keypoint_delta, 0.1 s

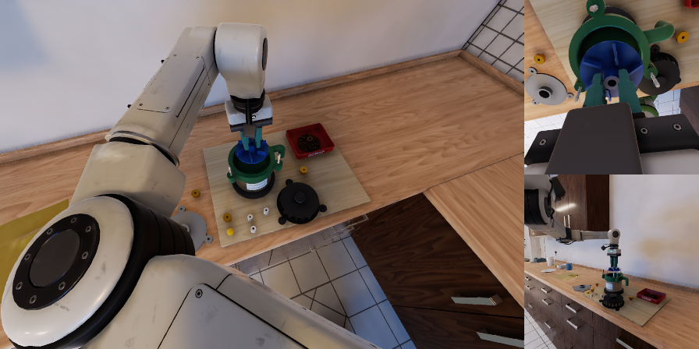R -28 393 337, 1 100 0, 97 -1 26, 21. Base. Head -14 59. Camera 601, 0 86 52, 100 0 0

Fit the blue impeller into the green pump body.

R497514500520501506480501495 B500500500 E500500
